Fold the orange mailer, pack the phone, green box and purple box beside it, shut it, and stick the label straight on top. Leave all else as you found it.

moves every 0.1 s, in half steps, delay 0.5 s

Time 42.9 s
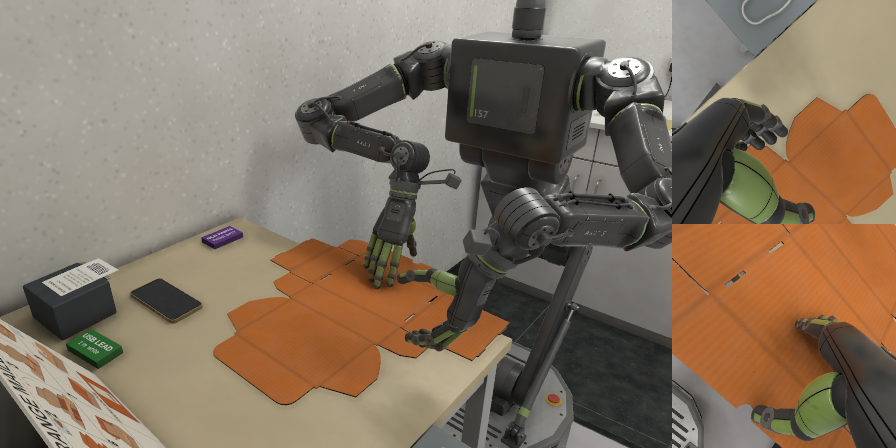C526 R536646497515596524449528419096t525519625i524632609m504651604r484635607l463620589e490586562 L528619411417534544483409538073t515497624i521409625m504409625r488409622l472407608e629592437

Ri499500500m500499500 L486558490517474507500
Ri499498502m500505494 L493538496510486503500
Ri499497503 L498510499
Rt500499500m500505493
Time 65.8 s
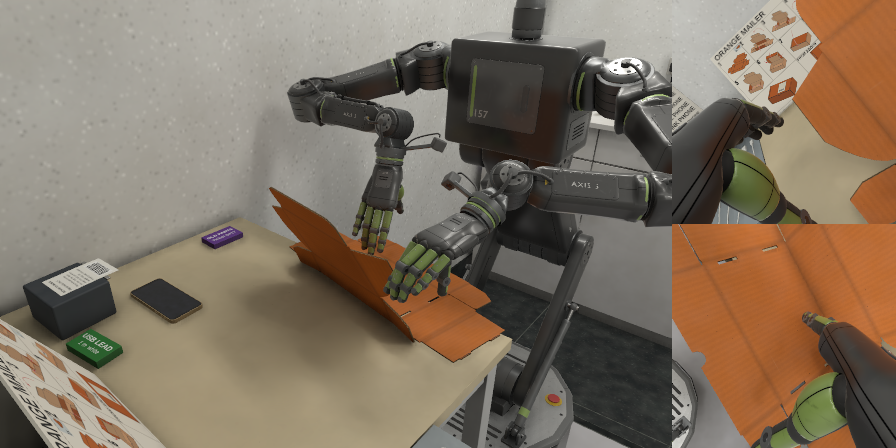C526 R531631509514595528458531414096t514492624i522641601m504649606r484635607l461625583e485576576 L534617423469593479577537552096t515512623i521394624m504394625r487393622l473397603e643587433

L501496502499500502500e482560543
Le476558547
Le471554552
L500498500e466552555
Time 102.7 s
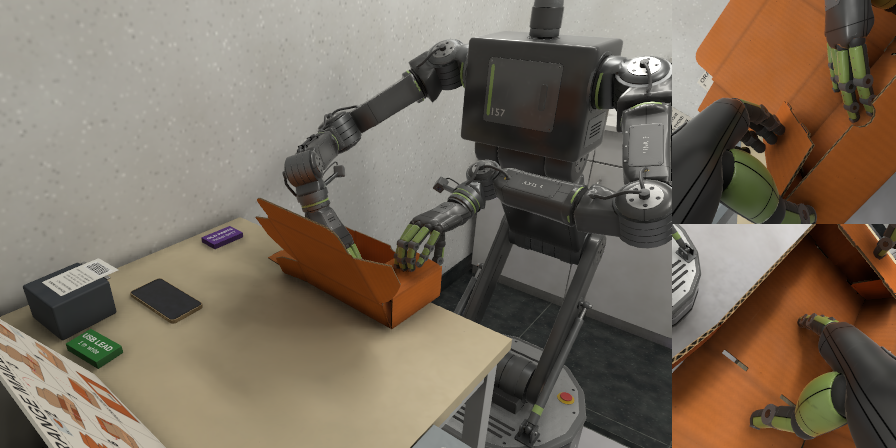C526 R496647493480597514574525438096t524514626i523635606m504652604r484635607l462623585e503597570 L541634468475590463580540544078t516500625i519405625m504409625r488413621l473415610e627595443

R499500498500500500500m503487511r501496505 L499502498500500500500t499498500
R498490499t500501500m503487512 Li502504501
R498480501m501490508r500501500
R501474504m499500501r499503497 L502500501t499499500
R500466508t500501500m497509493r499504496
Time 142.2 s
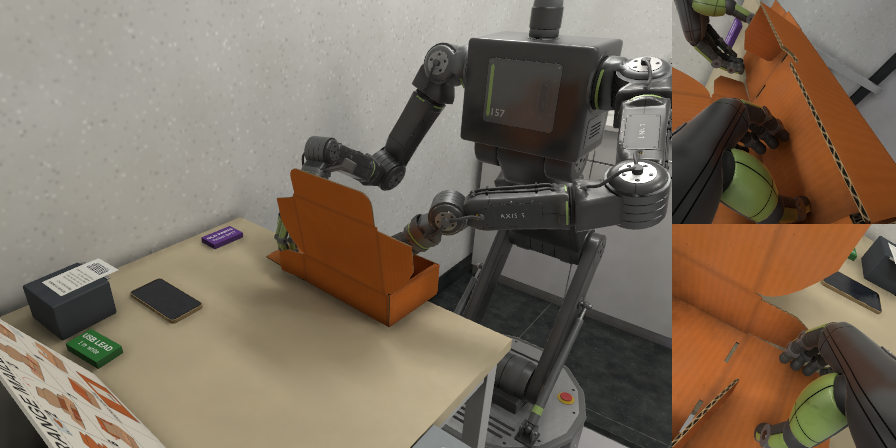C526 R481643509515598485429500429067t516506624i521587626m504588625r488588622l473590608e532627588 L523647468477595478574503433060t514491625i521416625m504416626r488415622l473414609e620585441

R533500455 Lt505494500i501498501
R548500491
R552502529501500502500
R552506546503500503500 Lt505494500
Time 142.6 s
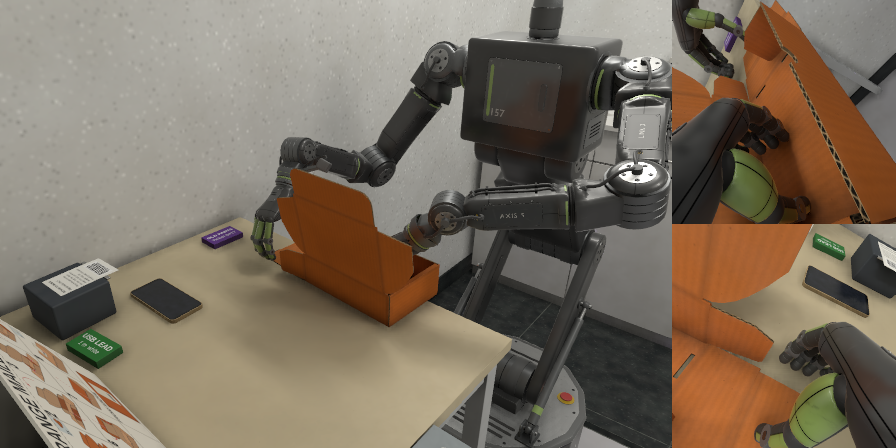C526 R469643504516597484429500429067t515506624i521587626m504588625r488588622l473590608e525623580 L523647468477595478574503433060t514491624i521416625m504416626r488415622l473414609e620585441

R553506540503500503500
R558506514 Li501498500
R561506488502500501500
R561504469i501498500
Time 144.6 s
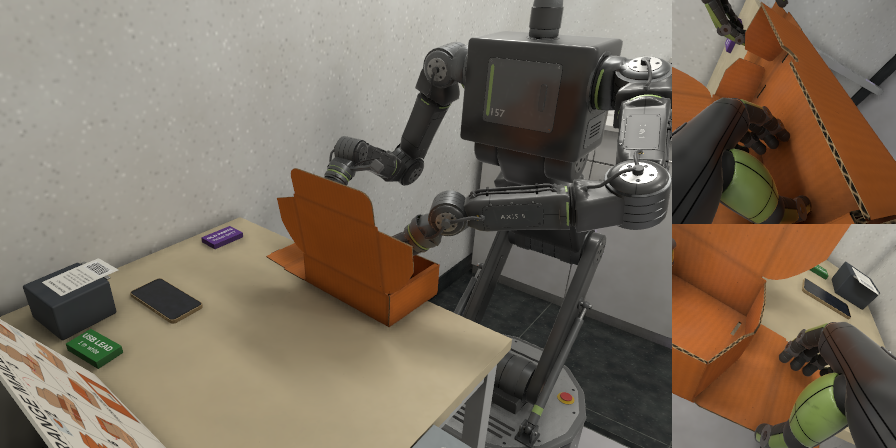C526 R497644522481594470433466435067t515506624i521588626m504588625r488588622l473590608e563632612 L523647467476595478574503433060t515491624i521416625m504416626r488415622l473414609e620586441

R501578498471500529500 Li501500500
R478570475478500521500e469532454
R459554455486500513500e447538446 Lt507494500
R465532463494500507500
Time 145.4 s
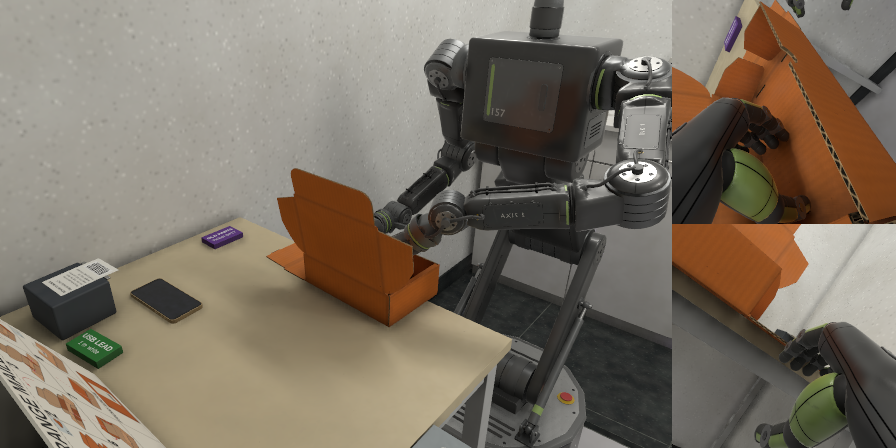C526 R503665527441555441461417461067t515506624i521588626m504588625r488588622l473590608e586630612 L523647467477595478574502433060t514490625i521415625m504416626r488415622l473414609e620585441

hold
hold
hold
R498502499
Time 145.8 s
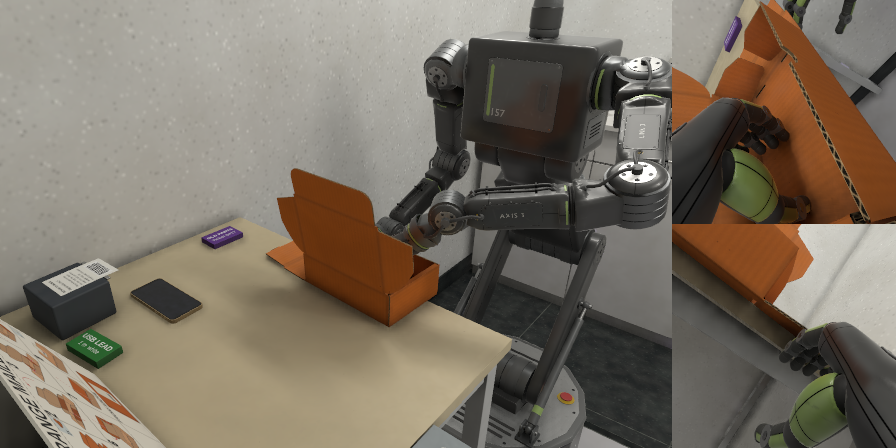C526 R499668524440553440463415463067t515506624i521588626m504588625r488588622l473590608e584632610 L523647467477595478574502433060t515490625i521416625m504416626r488415622l473414609e620585441

Rm501501500
Lt507494500
hold
Rm500501500
R499490498
R497466497 Li500500499
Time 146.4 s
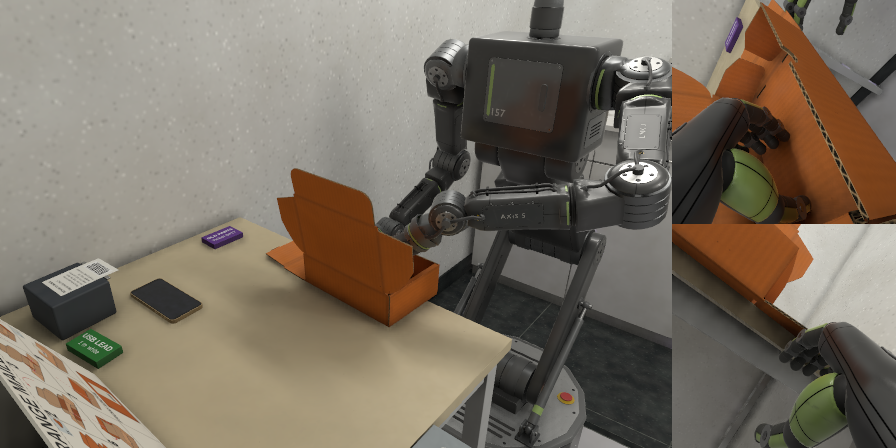C526 R499668524440553440463415463067t515506624i521588626m504588625r488588622l473590608e584632610 L523647467476595478574503433060t515490625i521416626m504416626r488415622l473414609e620586441

R497446497501498496500
R496440493501496488500
R496440486502492480500
R497444481503488474500m500503500 Lt507495500i502502501
R500450477504484470500i500504499m500501500
R505458476509482469500i500505499m500499500
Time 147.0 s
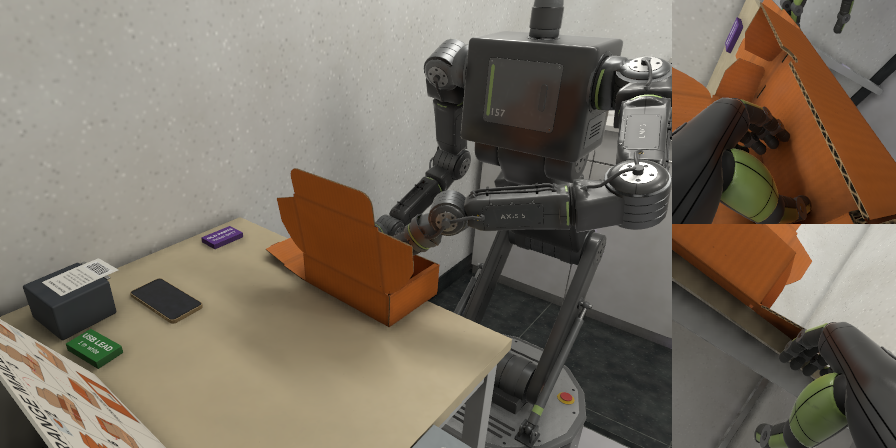C526 R499663524440553440462415462067t515506624i521588626m504587625r488588622l473590608e585631613 L523647467476595478574503433060t515490624i521416625m504416626r488415622l473414609e620585441

R505464474512482472500i500506499 Lt508497500
R505470474515480475500 Li502502500
R505472476519478478500i501503500
R502470478521478483500 Lt508498500i502502500
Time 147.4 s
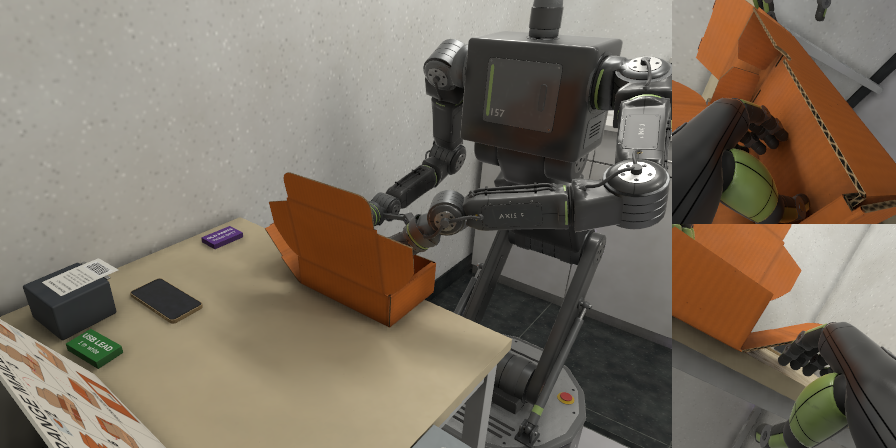C526 R499650520458565437450425457066t515506624i521585626m504589625r488588622l473590608e578628620 L523647467476595478574503433058t514488624i520415625m504416626r488415622l473414609e620585441

R499462483524478488500
R497448489526480495500 Lt508498501i502503501
R494438492527482501500i501501500
R494436492528484504500i501500500 Lt508498501
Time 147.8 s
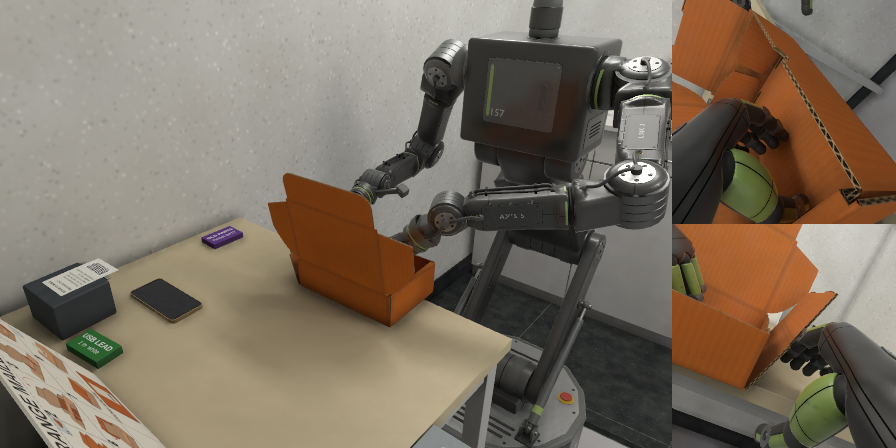C526 R501644516478576439444439444068t515506624i520590625m504588625r488588622l473590608e559624625 L523647467476595478574503433058t514489624i521415625m504416626r488415622l473414609e620586441

R493446494524486503500
R497470497512492501500 Li502501500
R498492499504498501500i501500501
Ri501499501
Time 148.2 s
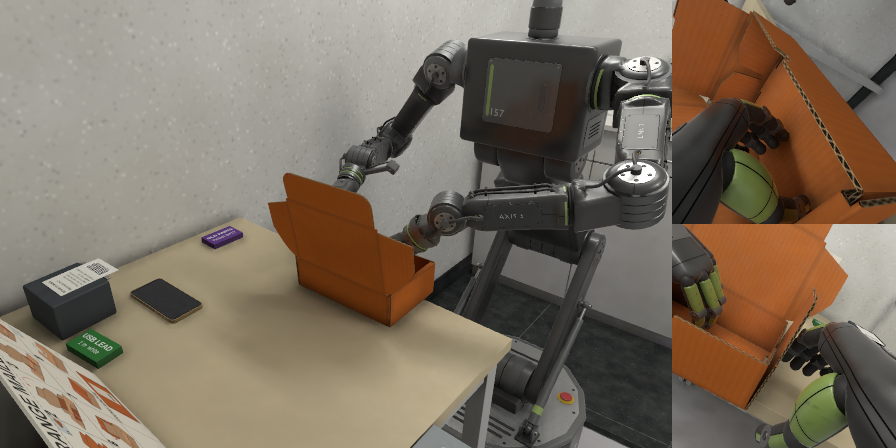C526 R501634514493589455452457424068t515506624i521590625m504588625r488588622l473590608e536615626 L522647467476595478574503433059t515490624i521417626m504416626r488415622l473414609e620586441

Lt508499500
R502498499
Rt500504500i500499500m500496500r500497500l500496501
R497496487506490502500t500510500i499491499m500490500r500490500l500492501
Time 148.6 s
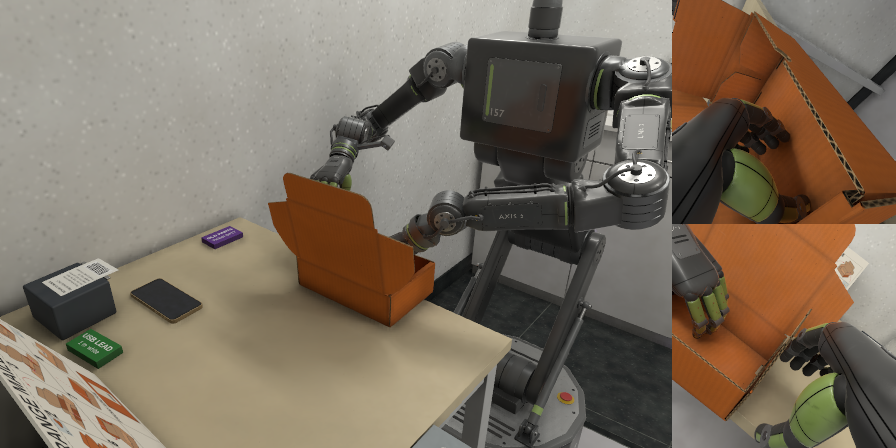C526 R500627514495594465457466416068t515506624i521590625m504588625r488588622l473590608e525608624 L522647467476595478574503433059t515490624i521417626m504416626r488415622l473414609e620585441

R492490475511476505500t500505500m500495500r500495500
R487488472515470506500t500504500i500491500m500495500r500495500l500495500
R487488472517470507500t500499500i501500500m500499500r500497500l500497500 Li501501500
R489488472515470506500t500508499i500498500m500497499 Lt508500501
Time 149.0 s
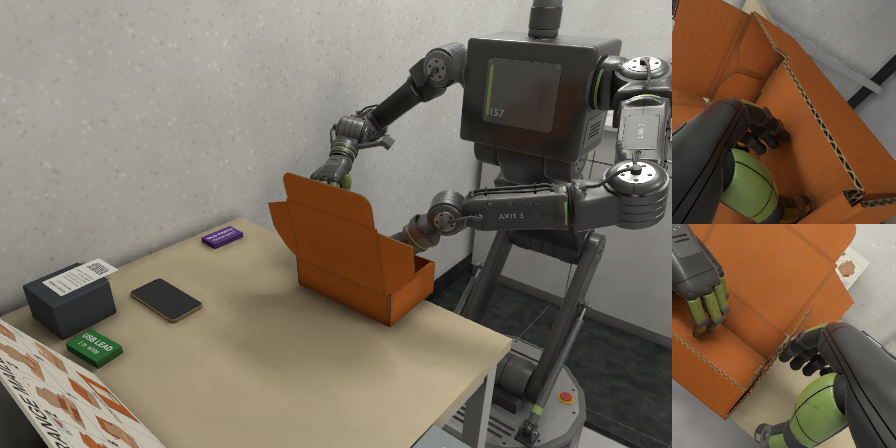C526 R500627514494594465457466416067t515506624i522589626m504587625r488588622l473589609e525608624 L522647467476595478574503433059t515490624i521416626m504416626r488415622l473414609e620586441

R495492474513470504500t501521497i500492499m500493499
R500496477512468503500t502532492i500485497m500490498
R502502480508466502500t500496501i501504501m500500501
R503506480506466500500i501510502 Lt509500500i501500500
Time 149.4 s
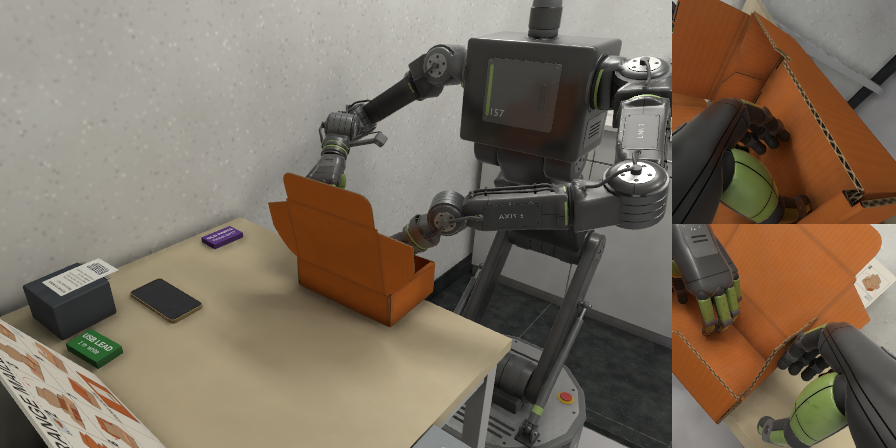C526 R497625508497597476479476405051t515512624i521578625m504580625r488579622l473581609e514602617 L522647467476595478574503433059t515490624i521417625m504416626r488415622l473414609e620586441

R505506481506466500500i501515502
R510508480508466502500i501514501m500502500
R512510478508468502500i501514501 Li501499500
R512512478506468502500t500499500i501512501
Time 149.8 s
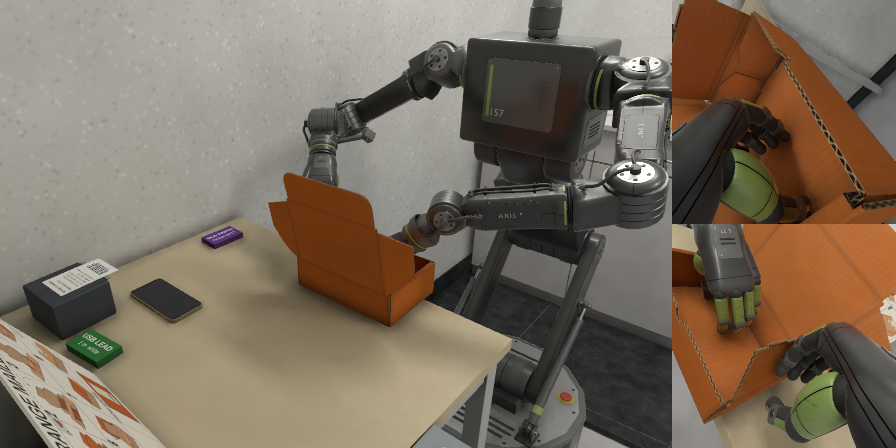C526 R496624504499598483500483402019t516536620i521566623m504572624r488578622l473580609e508600608 L522647467476595478574503433059t515490625i521417625m504416626r488415622l473414609e620585441

R512514480506466502500
R506516485506466502500
R501518490505466504500i500502500
R497520495505466504500i500500499 Lt509501500
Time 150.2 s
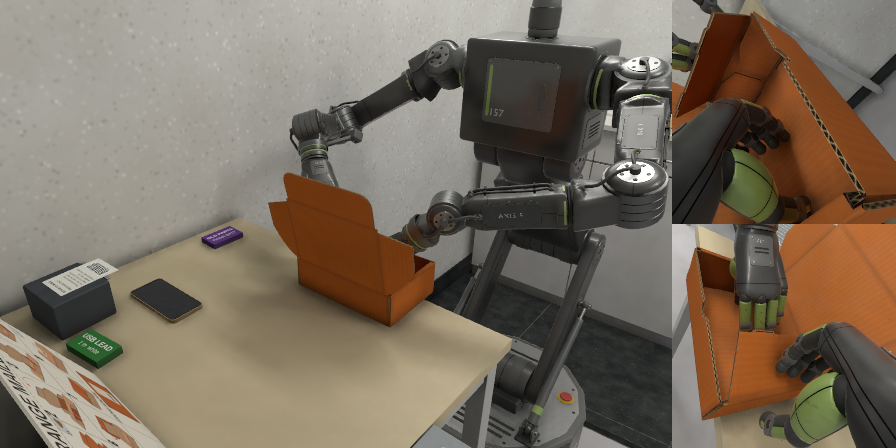C526 R497626501503599488526488404046t515517625i521578625m504578625r488578622l473580609e506600598 L522647467476595478574503433059t515490624i521417625m504416626r488415622l473414609e620585441

R493522496503468503500i500498500
R490526497505470505500i500495500
R486528498505474505500i500494500
R484532500505480505500 Lt509501501
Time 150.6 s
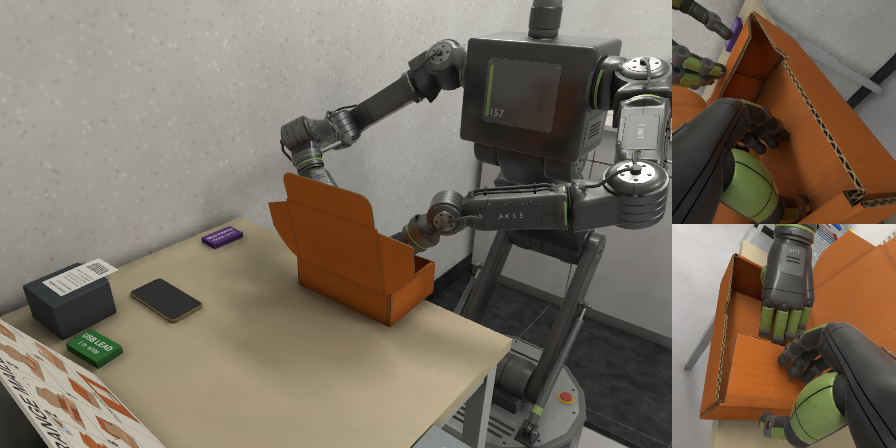C526 R498630498504600493550492414050t515516625i521585626m504578625r488578622l473580609e504600589 L522647467476595478574503433059t515490624i521416625m504416626r488415622l473414609e620585441

R481532503507486506500m499501501 Li501500501
R485522502 Lt509502501
R492510500503498503500
R498504501m500498500
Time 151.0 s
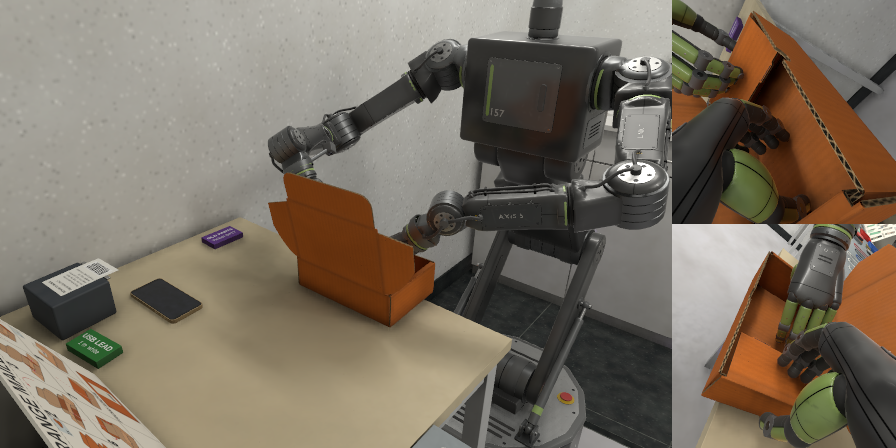C526 R496635497503600497569496428048t515516625i521580626m505577625r488578622l473580609e504600581 L522647467476595478574503433059t515490624i521416625m504416626r488415622l473414609e620585441

Ri499498500
Rt500503500i499499500m500499500r500496500l500498500
R498506499t500505500i499500500r500495500l500496500 Lt509503500i501499500
R498514499r500499500
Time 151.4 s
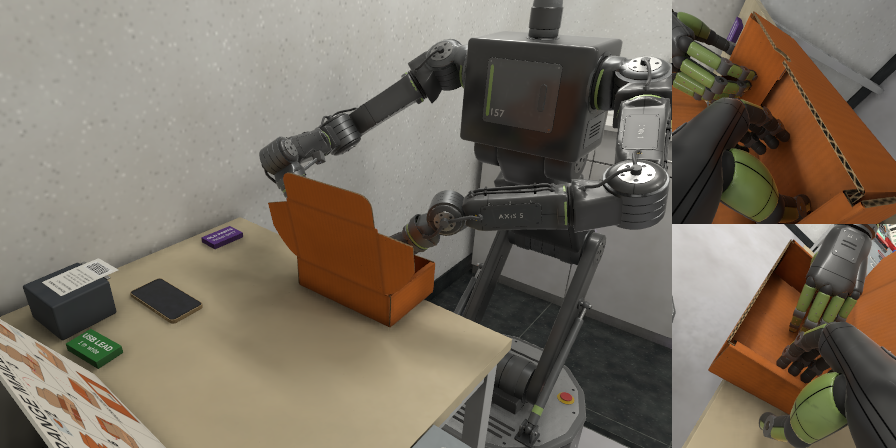C526 R493639497501600499574499433048t515516625i522579625m504580626r488578622l473580609e504599577 L522647467476595478574503433059t515490625i521416626m504416626r488415622l473414609e620585441

R498518499t500504500r500501500l500496500
R496520499t500504500l500496500
R496518499t500504500i501500500l500496500
R499518498t500504500l500496500
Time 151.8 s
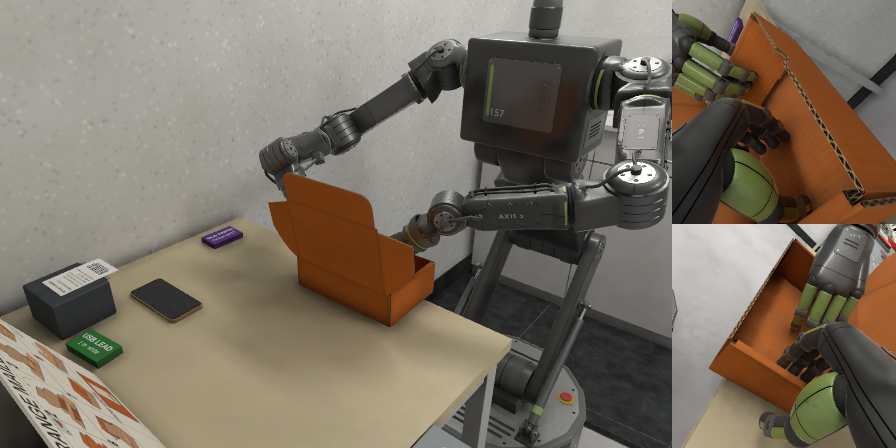C526 R493640497500600500575499433045t515519625i521579625m504579626r488576622l473577609e504599577 L522647467476595478574503433059t515490624i521417626m504416626r488415622l473414609e620585441

R499518498t500504500l500501500
R496518499t500504500l500501500
R496514501t499504500 Li501498499
Rt499504500m500499500r500499500 Lt509504500
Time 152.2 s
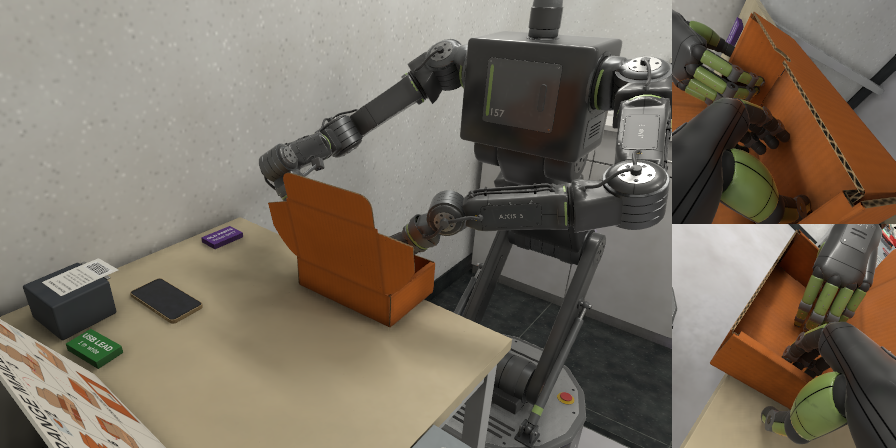C526 R492644497501600500574499433041t515523625i521579625m504579626r488578622l473574609e505601576 L522647467476595478574503433059t515490624i521417626m504416626r488415622l473414609e620585441

R497506503t500504500i499500500l499500500
Rt500503500r500499500
Rt500503500m500499500 Li500499501
Rt500504500r500499500
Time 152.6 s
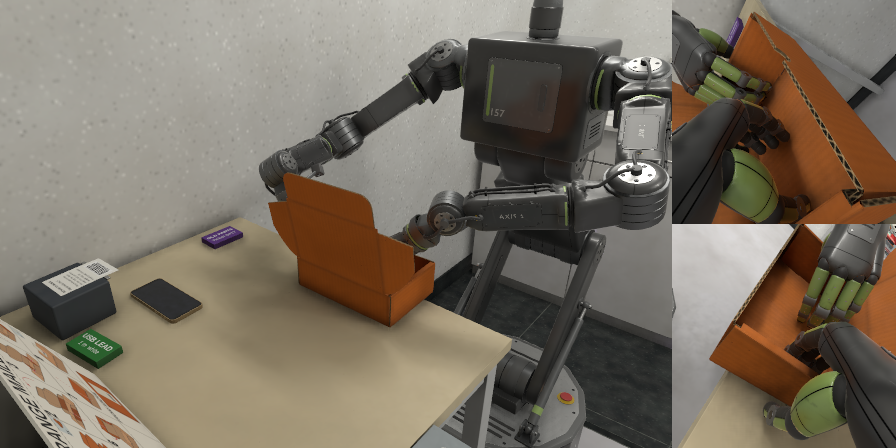C526 R492646496501600499575499433037t515529625i521580625m504580626r488579622l473575609e505601575 L522647467476595478574503433059t515489624i521416625m504416626r488415622l473414609e620585441

Li500500501
Rt500504500r500499500 Lt509504501
Rt500503500m500499500
Rt500504500r500499500
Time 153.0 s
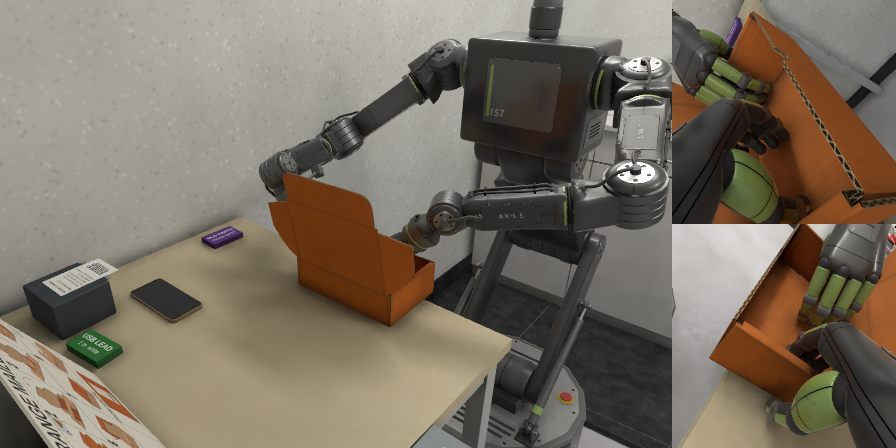C526 R492647496500600499575499433034t515532625i521581625m504581626r488580622l472576609e505602575 L522647467476595478574503433059t515490624i521416625m504416626r488415622l473414609e620585441

Rt500504500
Rt500504500
Rt500504498i500497500m500498499l500502500
Rt502518492i500489499m500493499r500497499 Lt509505500
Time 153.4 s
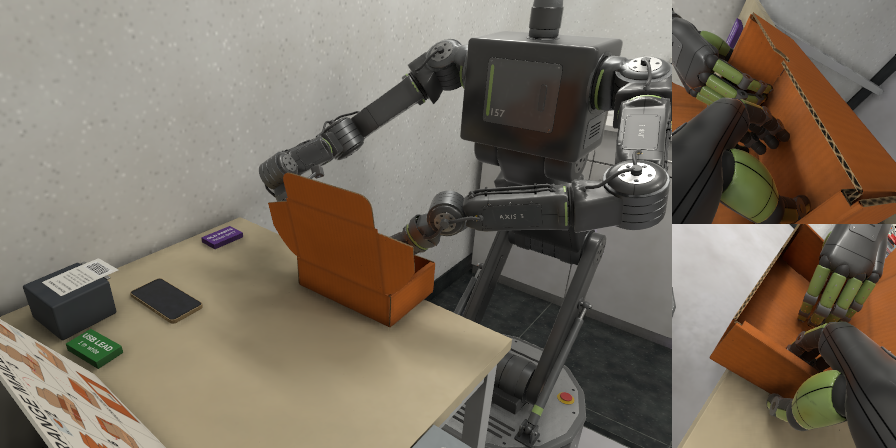C526 R492647496500600499575499433030t515537625i521581625m504581626r488580622l472576609e505602575 L522647468476595478574503432059t515490624i521416625m504416626r488415622l473414609e620586441

Rt504530484i500481497m501489498r500495499l501500500 Li501499500
Rt505534481i500478496m501487498r500494499l500498500
Rr500494500 Lt508504500i501498500
Rr500494500
Rt504531482i499482496m500491498r500494500l500498500
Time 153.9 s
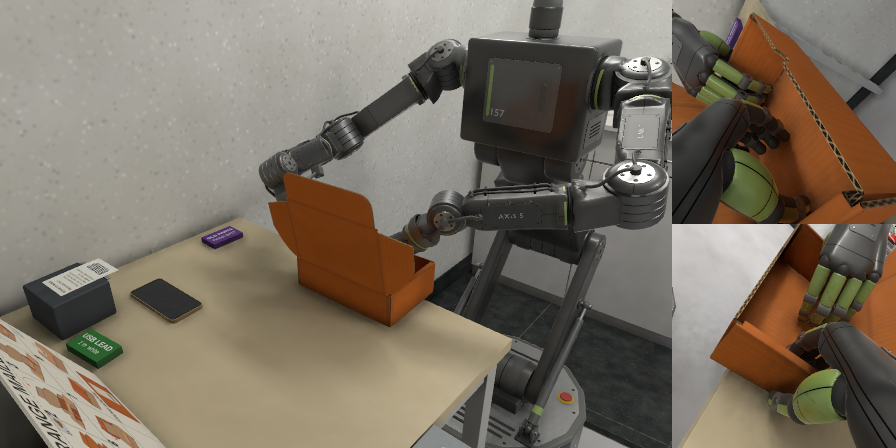C526 R492647496500600499574499433027t515539625i521581625m504582625r488580622l472577609e505602575 L522647468476595478574503432059t515490625i521416625m504416626r488415622l473414609e620585441

Rr500494499
Li501497501
Rt504530483m500494499r500495499l500498500
R507498496500502500500 Lt508503501i501496501
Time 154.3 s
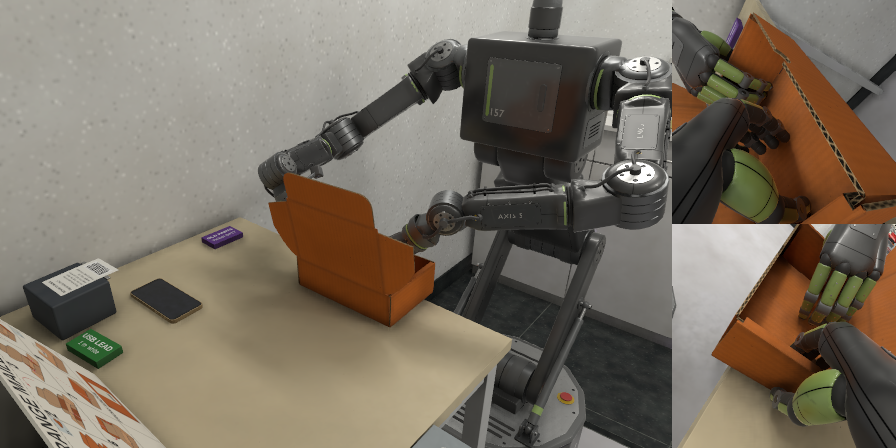C526 R491647497500600499574499433015t516545622i521574625m504575625r488576621l472576609e505602576 L522647468476595478574503432060t515491624i521417625m504416626r488415622l473414609e620585441

hold
Rt504529483i500488497m500495499r500496500l500498500 Lt508502501
L511524499t508502500i501495500
Rt505529483l500498500 Lt504500500i500499500m500501500
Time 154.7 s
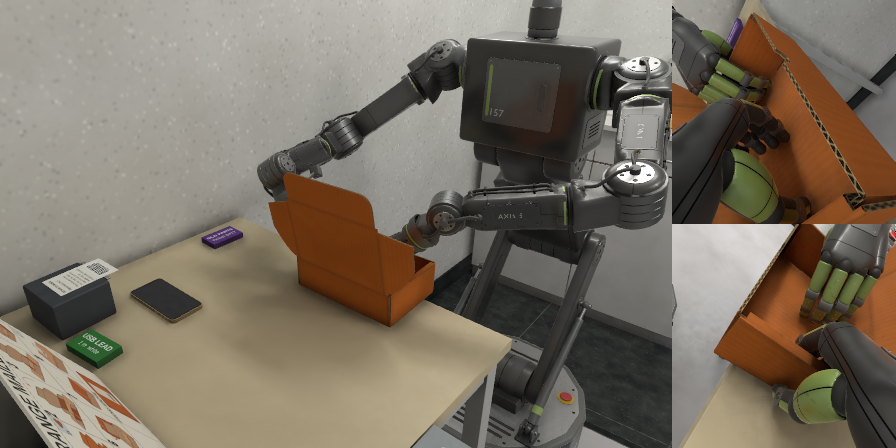C526 R491647497500600500574500433007t515548622i520569624m504570624r488571621l473574609e505601576 L522647468476595478574503432060t515491624i521417626m504416626r488415622l473414609e620586441

Rr501495499l500498500 Lt502492499i500504499m500503499
Lt502484499i500508499m500505499
Lt502485499
Rl500501500 Lt502488500i501506500m500501500
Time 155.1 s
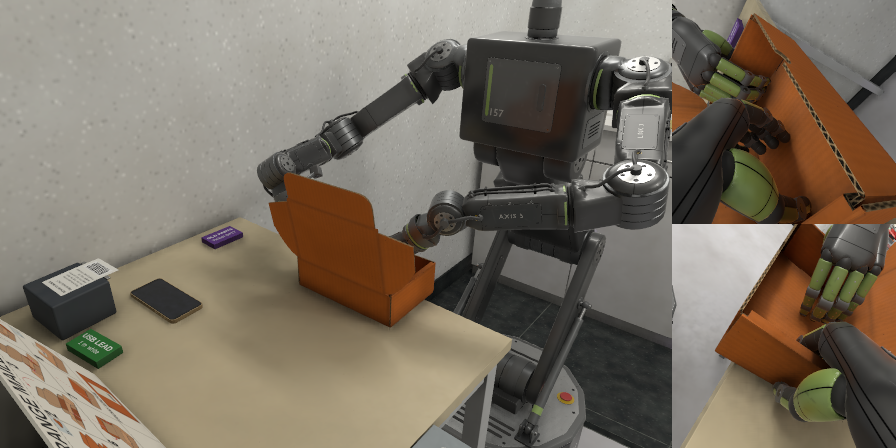C526 R491647497500600500573500432004t515549622i520568623m504569624r487570621l473572609e505602576 L522647468476595478574503432059t514491625i521417626m504416626r488415622l473414609e620585441

Rt504527484m500496499 Li501508500m500502500r500504500l500503500
R506498493t503520490i500493499m500498500r500496499 Lt503496500i501506500
R505498495t502515493i500496500m499500500r500497499 Lt503498500m500501500
R503500497t502511495i500498500m500501500r500498500l500499500 Lt503499500i501505500
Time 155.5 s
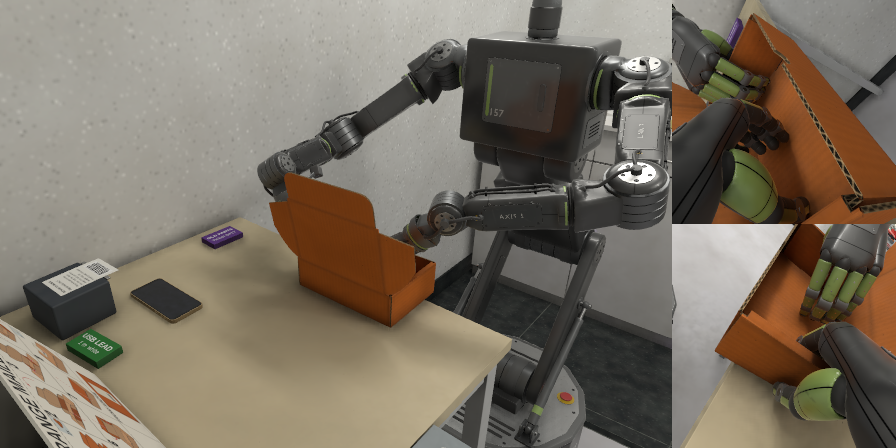C526 R491647497500600500574500432004t515549622i520568624m504569624r488569621l473570609e505602576 L523647468476595478574503433056t513489624i520417625m504419625r488415622l473414609e620586441

R501502498t501509496i500499500m500501500 Lt503500500i501504500m500499500
Rt501507497i500501500m500501500 L509510496t503501500
Rt500505498l500501500 L509496496
Rl500499500 L507480498i501504500
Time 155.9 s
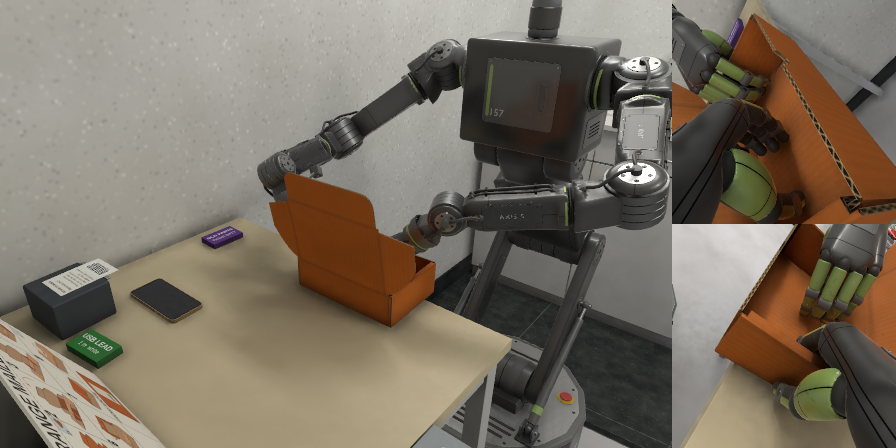C526 R491647497500600500574500432004t515549622i521568624m504569624r488569621l473571609e505601576 L523647468476595479574504433050t512484624i520417625m504422625r488419622l473417609e621586441

Rt500504499 L506466500t501502500i501501500m500499500
Rl500499500 L511444499502494499500i500499500
Rt500504499 L517434499504490499500
Ri500501501m500501501 L513458499504494501500
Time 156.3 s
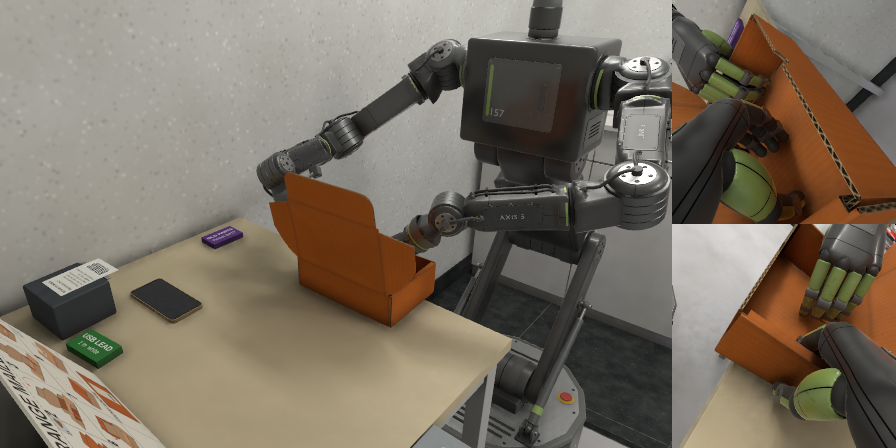C526 R491647497501600500574499433006t516549622i521569624m504571624r488570622l473571609e505601576 L523647468476595479574503433050t513484624i520417625m504421625r488419622l473417609e621585441

Rt500503499
R502502501
R502498501500500500500 L502498501
Rt500504499
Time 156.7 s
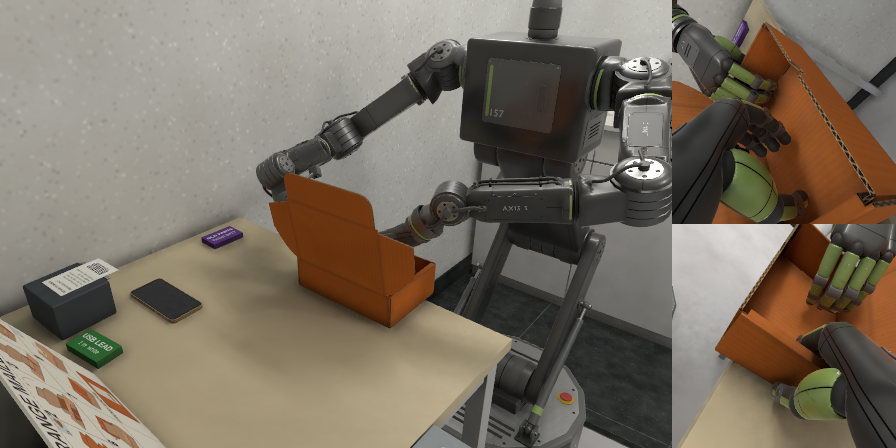C526 R491647497501600500574499433007t516548623i521569624m504571624r488570622l473571609e505601576 L525637467478595480577504436051t515486624i521420625m504420625r488419622l473417609e623581438

Ri500499500
hold
Rm500499500
Rr500497499 L502496501500498500500
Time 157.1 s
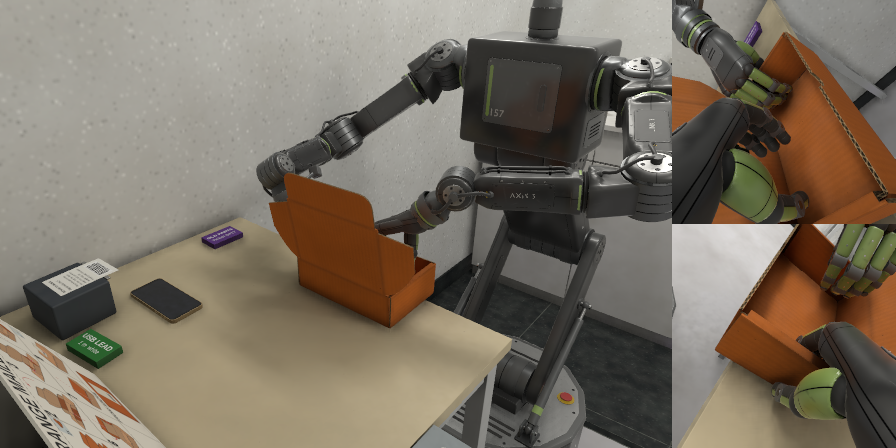C526 R491647497501600500574499433007t516548623i521569625m504571625r488570622l473571609e505601576 L525635467478596480577504436052t515486624i521420625m504420625r488419622l473417609e624580437

R504498501499502502500 L504486507504490501500
R506498502 L506474514510480503500
R506498502501502502500 L508468515512476501500
L510470517512476501500
L509472527518466501500
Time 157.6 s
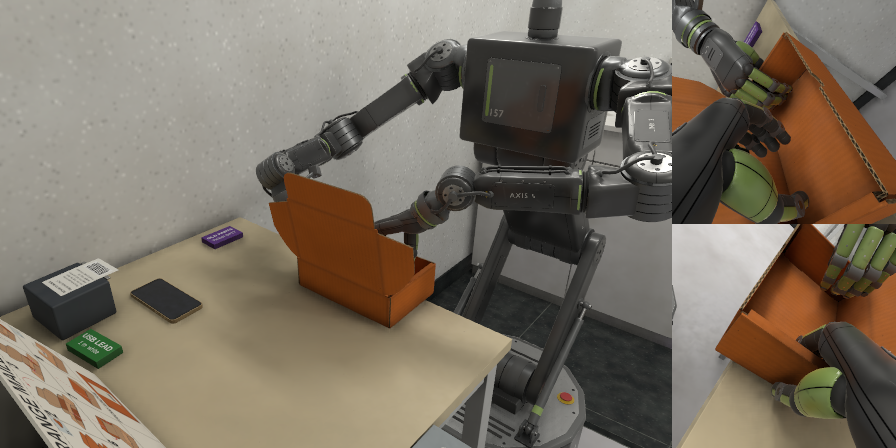C526 R491647497501600500574499433007t516548623i521570625m504571625r488570622l473571609e505601576 L526635467478596480578505438052t515486624i521420625m504420625r488419622l473417609e624580437

L508474538524454503500
Rr500498499 L504476545524448503500
L504480547524448505500
L496486553518448509500
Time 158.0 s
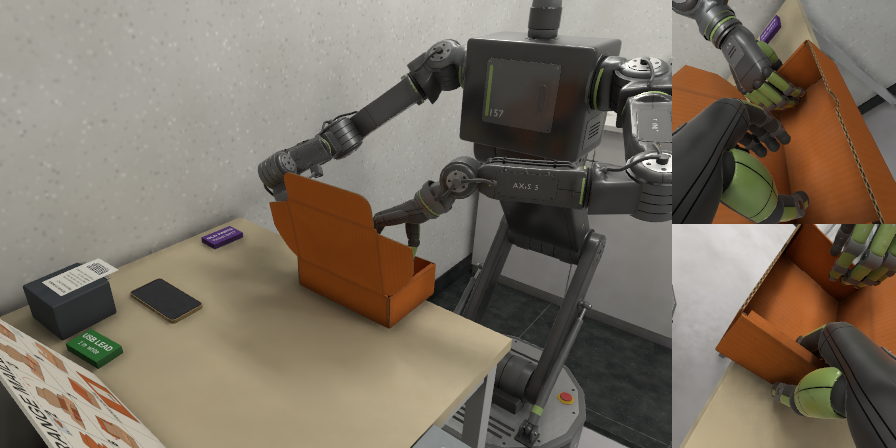C526 R491647497500600500573500432007t515548623i521570625m504571625r488570621l473570609e505602577 L527629470480597484587510451052t515486624i521420625m504420625r488419622l473417609e626580437

L487492561511448513500
L479500569504448516500e435552561
L469504572497446518500e422548578
L461510572495450517500e418544593
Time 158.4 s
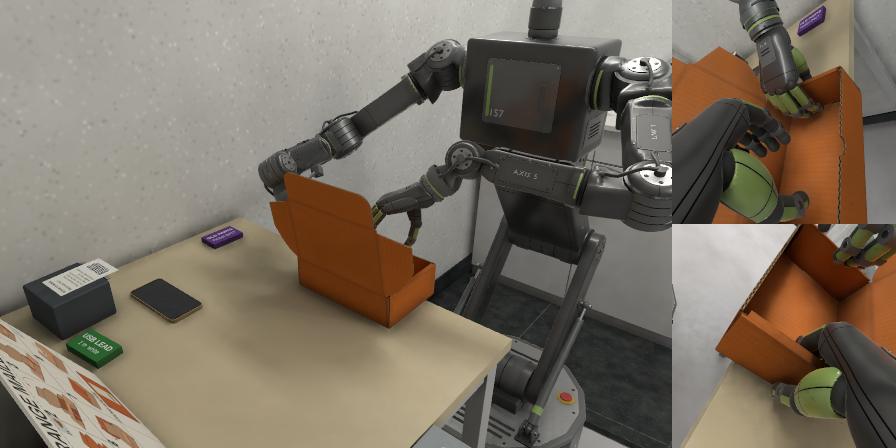C526 R491647497500600500573500432007t515548623i521570625m504571625r488570621l473570609e505602577 L528624481482598496598518494052t515486624i521420625m504420625r488419622l473417609e625587440

L452516568495458517500e417520591
L434526556494470513500e419496581
L426528544496482507500e432490574
L454518524499492504500
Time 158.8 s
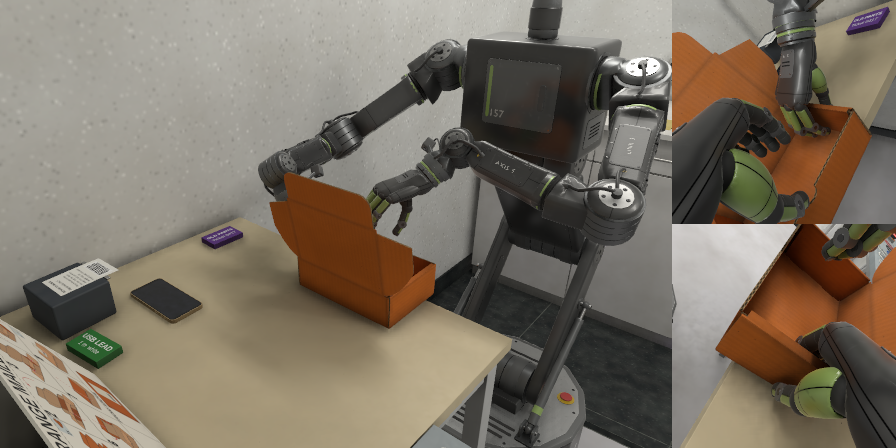C526 R491647497500600500573500432007t515548623i521570625m504571625r488570621l473570609e505602577 L523624494474596490592528529052t515486624i521420625m504420625r488419622l473417609e612599453

L488504507499498502500
hold
hold
hold
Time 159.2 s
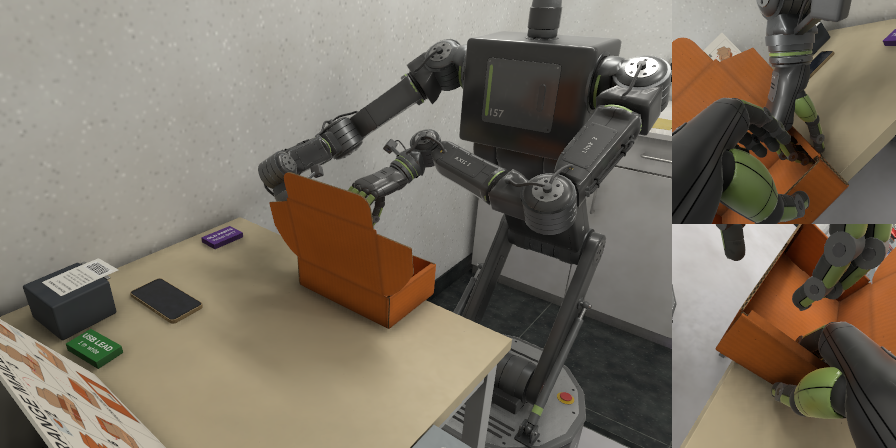C526 R491647497500600500573500432007t515548623i521570625m504571625r488570621l473570609e505602576 L508630506469593480579537549052t515486624i521420625m504420625r488419622l473417609e596601472

Rr500499500
L502500501
Rm500499499
Rr500498499 L502500499
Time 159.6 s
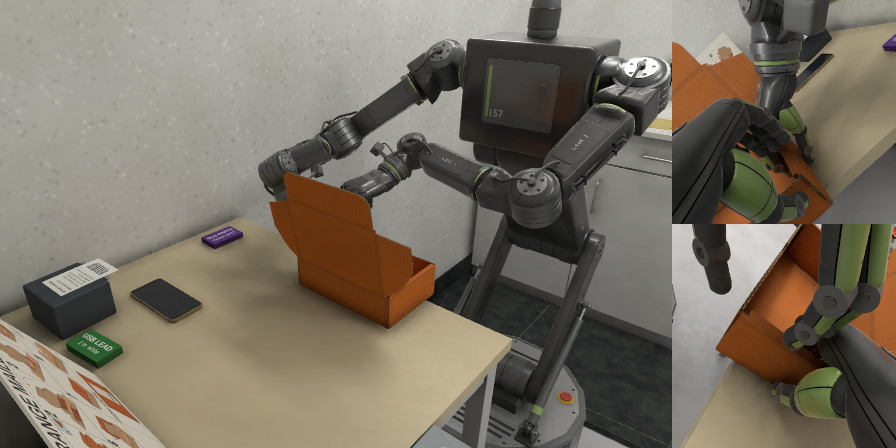C526 R491647497500600500573500432007t515548623i521570625m504571625r488570621l473570609e505602576 L507630507468593480578538550052t515486624i521420625m504420625r488419622l473417609e594601474

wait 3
L504510499
L506522500500502500500
L506524500
L504518499
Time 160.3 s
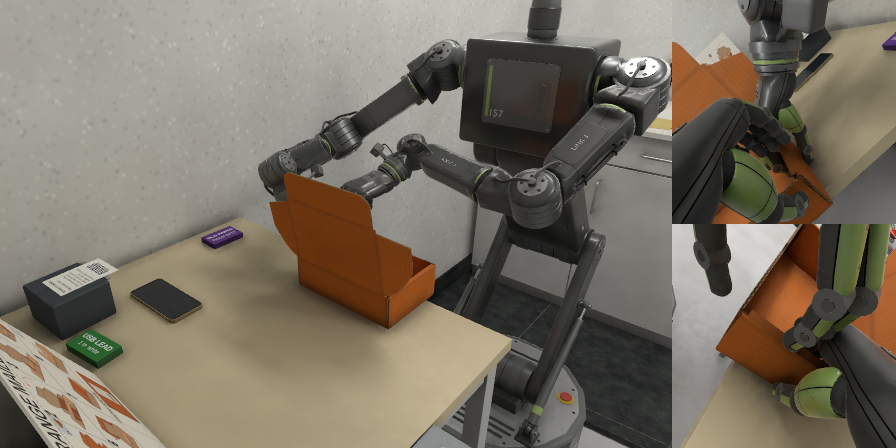C526 R491647497500600500573500432007t515548623i521570625m504571624r487570621l473570609e505602576 L506631507468593480578538550052t515486624i521420625m504420625r488419622l473417609e595601474

L504520499
L502526499m500501501
Rr501499500 Lm500503502
Lm500504502
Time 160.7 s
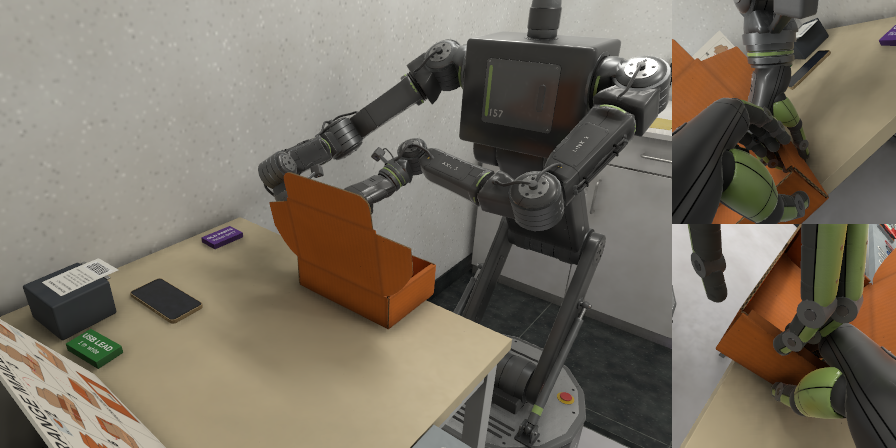C526 R491647497500600500573500432007t515548623i521570625m504571624r487570621l473570609e505602576 L507634507468592480578538549052t515486624i521420625m504419624r488419622l473417609e596603474

Lm500505503
hold
Rt501508497i500496499m500498500r500498500l500499500 L503518497m500506503
Rt502519491i500490497m501495498r500497499 L503506497m500505503
